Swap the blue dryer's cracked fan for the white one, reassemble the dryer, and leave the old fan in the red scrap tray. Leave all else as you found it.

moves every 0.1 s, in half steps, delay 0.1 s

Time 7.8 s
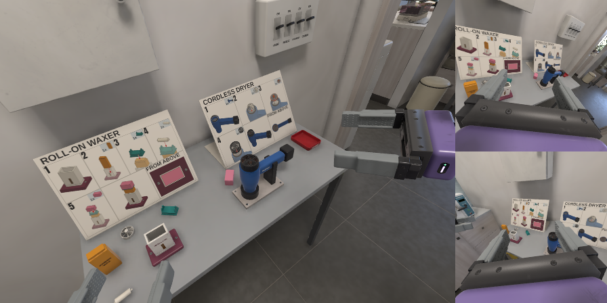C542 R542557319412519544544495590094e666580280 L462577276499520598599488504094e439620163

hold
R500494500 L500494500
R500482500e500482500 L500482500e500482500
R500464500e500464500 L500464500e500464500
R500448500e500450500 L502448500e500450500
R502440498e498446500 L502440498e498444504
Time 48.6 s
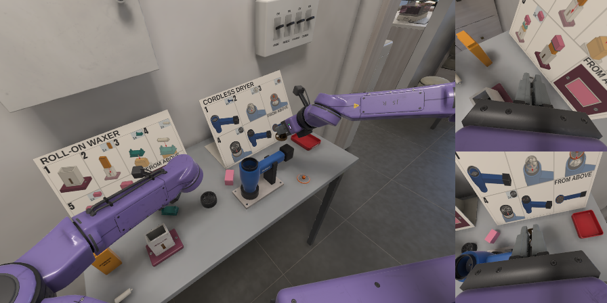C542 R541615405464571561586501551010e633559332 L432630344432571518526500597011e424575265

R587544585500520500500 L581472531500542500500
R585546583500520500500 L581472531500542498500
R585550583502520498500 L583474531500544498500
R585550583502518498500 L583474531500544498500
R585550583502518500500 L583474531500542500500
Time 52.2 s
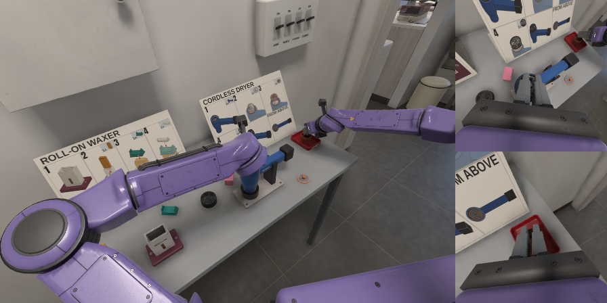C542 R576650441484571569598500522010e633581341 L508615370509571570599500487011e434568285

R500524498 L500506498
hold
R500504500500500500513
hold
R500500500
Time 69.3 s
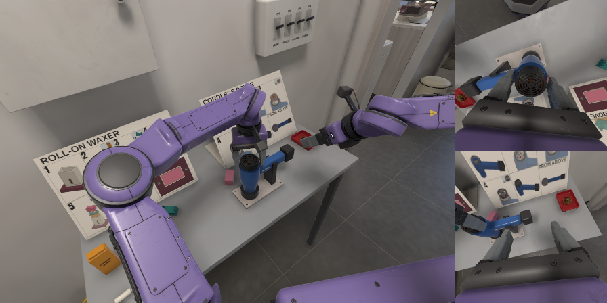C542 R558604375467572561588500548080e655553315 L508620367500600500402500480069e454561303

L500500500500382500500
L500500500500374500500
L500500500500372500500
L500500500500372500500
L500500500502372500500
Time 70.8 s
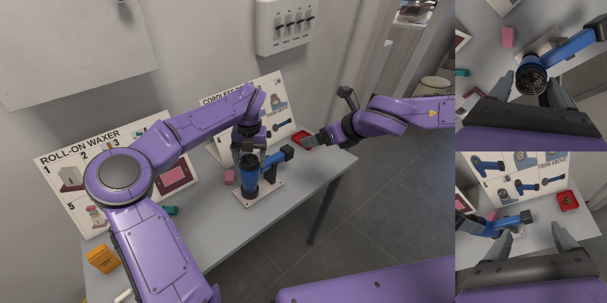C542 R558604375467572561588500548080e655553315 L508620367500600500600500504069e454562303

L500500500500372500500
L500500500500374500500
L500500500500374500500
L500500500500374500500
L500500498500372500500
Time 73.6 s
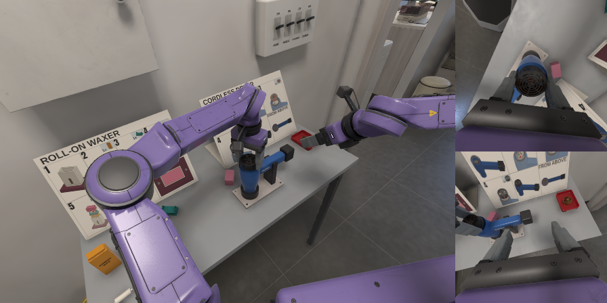C542 R558604375467572561588500548080e655553315 L508620367500600500415500553058e453563304

hold
hold
L500496500500546500500
L500496500500594500500
L500496498500622500500
L500498498500626500500
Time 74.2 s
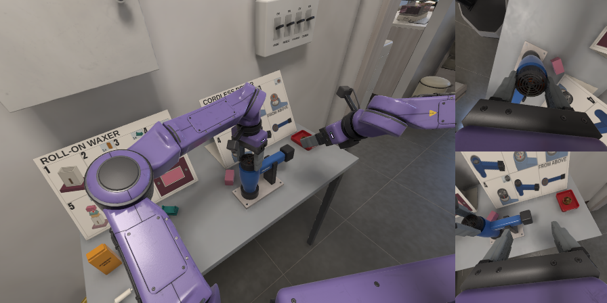C542 R558604375467572561588500548080e655553315 L508620367500600500440500580058e453563304

L500498498500626500500
L500498500500628500500
L500498500500628500500
L500498500500628500500
L500498500502626500500
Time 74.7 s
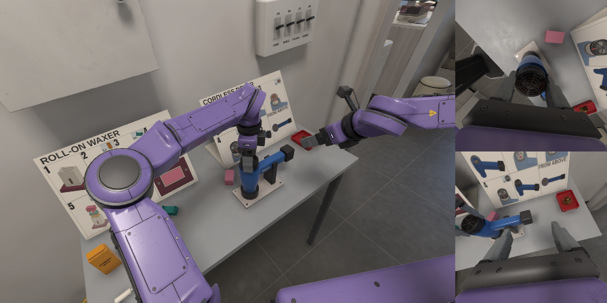C542 R558604375467572561588500548080e655553315 L508620367500600499539501592058e454562304

L500498500502626500500
L500496500502628500500
L500496500500628500500
L500496500500628500500
L500498500500626498500
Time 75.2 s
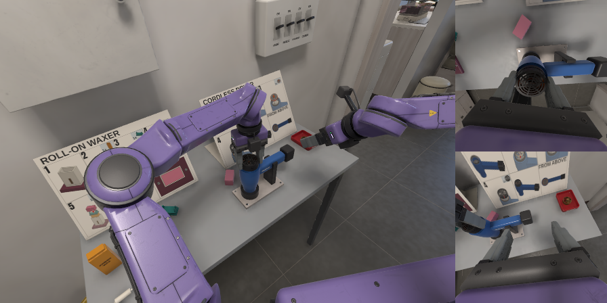C542 R558604375467572561588500548080e655553315 L508620367499600499600501503058e454561303

L500498500500626498500
L500498500500626498500
L500496498502628500500
L500496498502628500500
L500496500500628500500
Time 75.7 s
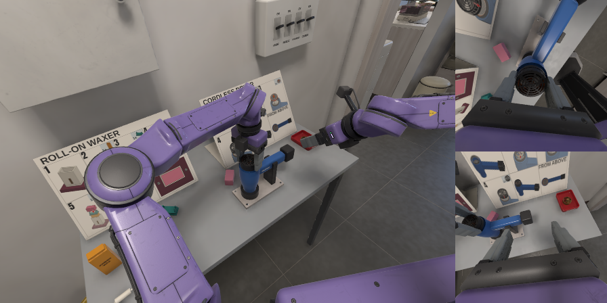C542 R558604375467572561588500548080e655553315 L508620367500600500561500421058e454561303

L500496500500626500500
L500498500500626500500
L500498500502628498500
L500498500502628498500
L500496500500628500500
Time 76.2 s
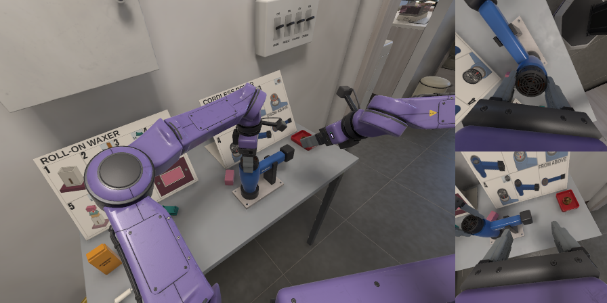C542 R558604375467572561588500548080e655553315 L508620367500600500453500411058e454561303

L500496500500626500500
L500496500502622500500
L500496498502604498500
L500496498502580498511
L500496500500546500500
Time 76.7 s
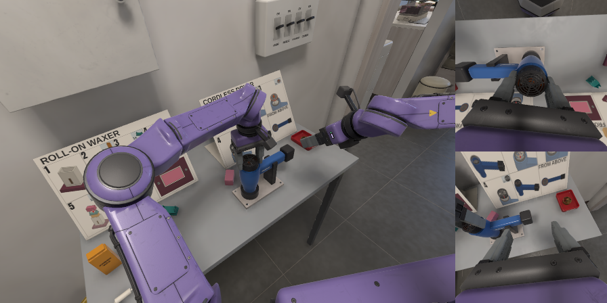C542 R558604375467572561588500548080e655553315 L508620367500600500403500476058e454561303

hold
hold
L500502500500492500500
L500502500500454500500
L500500498500410500500
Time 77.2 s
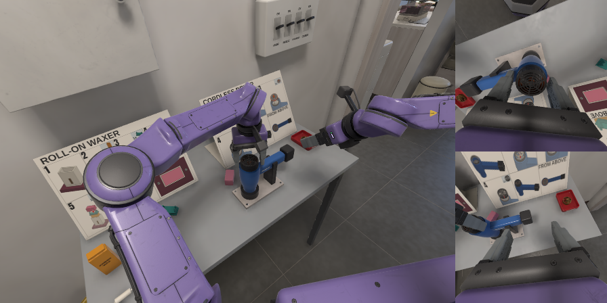C542 R558604375467572561588500548080e655553315 L508620367500600500401500486069e454560303

L500500498500380500500
L500500500500374500500
L500500500500374500500
L500500500502374500500
L500500500502372500500
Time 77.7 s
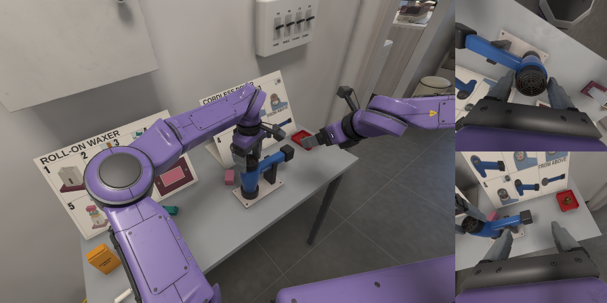C542 R558604375467572561588500548080e655553315 L508620367500600500454500411069e454561303

L500498500500372500500
L500498500500372500500
L500500500500374500500
L500500500500374500500
L500500500500372500500
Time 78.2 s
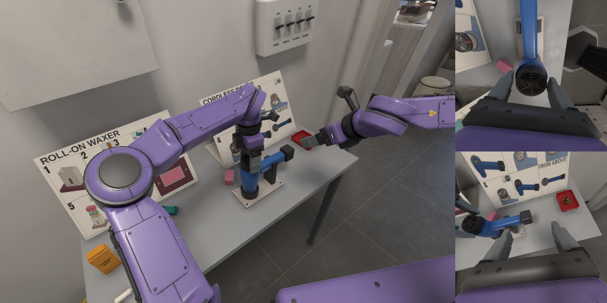C542 R558604375467572561588500548080e655553315 L508620367500600500562500422069e454561303

L500500500500372500500
L500500498502374500500
L500500498502374500500
L500500500500374500500
L500500500500372500500
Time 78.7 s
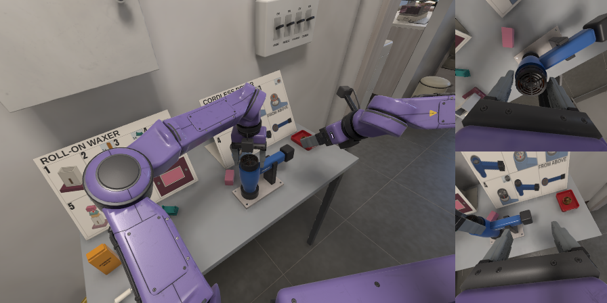C542 R558604375467572561588500548080e655553315 L508620367500600500600500503069e454562303

L500500500500372500500
L500500500500372500500
L500500500500374500500
L500500500500374500500
L502498500500374500500
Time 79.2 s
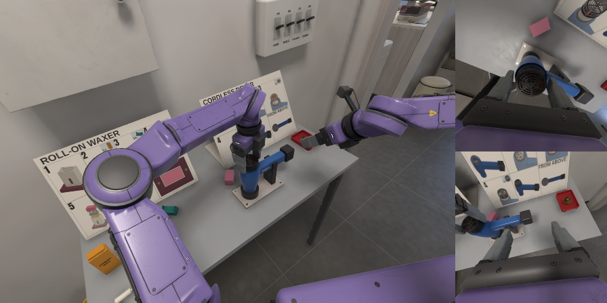C542 R558604375467572561588500548080e655553315 L508620367500600500538500592069e453562303

L502498500500372500500
L500500500500372500500
L500500500500374500500
L500500500500378500500
L500500498500396500500
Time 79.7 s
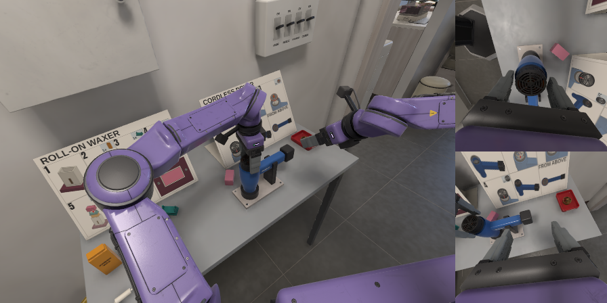C542 R558604375467572561588500548080e655553315 L508620367500600500448500586069e453563304

L500500498500420500500
L500500498500454498500
L500500500
hold
L500500500500502500460
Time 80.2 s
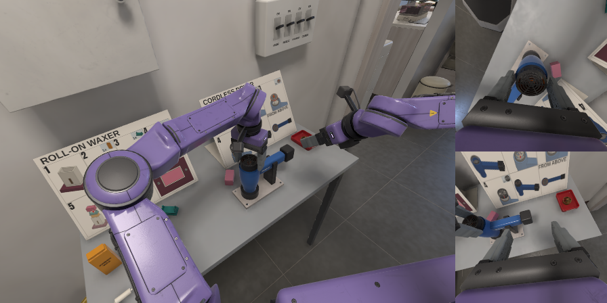C542 R558604375467572561588500548080e655553315 L508620367500600500415500553069e453563304

L500500500500502500460
L500500500500500500460
L500500500500500500490
L500500500500500500490
L500500500500500500490
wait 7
L500502500
hold
hold
L500502500500544500500
